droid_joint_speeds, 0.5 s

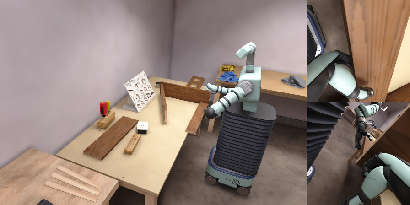R joints 12 26 -4 95 113 -108 -38, 371 -188 707, -13 28 -95, 7 96 27, 39, tips 13 -14 102, 17 35 53, 4 41 53. L joints 51 48 -98 120 142 51 71, 367 34 732, 64 -76 0, 0 0 100, 48, tips 13 -9 104, 18 -69 105, 5 -70 106. Torso joints 207. Base. Camera 132 1888 1787, 33 -81 -47, -92 -40 4

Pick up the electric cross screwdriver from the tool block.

[-0.01, 0.06, 0.02, 0.00, 0.07, -0.02, -0.01, 0.51, 0.000, 0.000, 0.000, 0.000, 0.000, 0.000, 0.000, 0.000, 0.000, -0.04, 0.03, -0.02, 0.09, -0.03, 0.07, -0.04, 0.40, 0.000, 0.000, 0.000, 0.000, 0.000, 0.000, -0.003, 0.000, 0.000, 0.000, 0.000, 0.000, 0.000]
